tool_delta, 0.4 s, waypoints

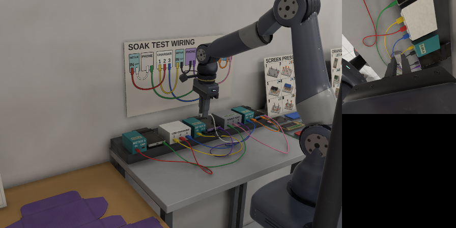R 125 419 1128, -3 100 4, -41 -5 91, 15. Base. Camera 591, 0 35 94, 100 -1 0

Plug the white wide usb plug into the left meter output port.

R506494396505499520485 B500500500
